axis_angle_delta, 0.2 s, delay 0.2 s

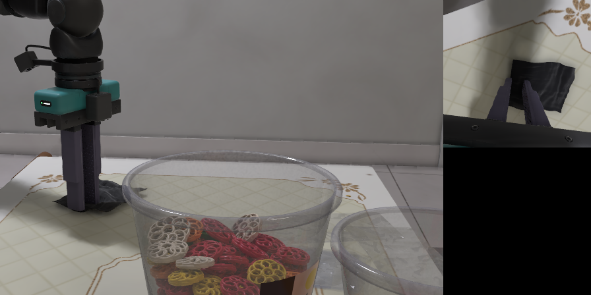R -8 -667 417, 0 0 -100, 100 0 0, 22. Camera -677 -1248 736, 85 45 -27, 47 -88 2

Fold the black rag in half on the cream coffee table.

position: 0.0 0.0 -0.3
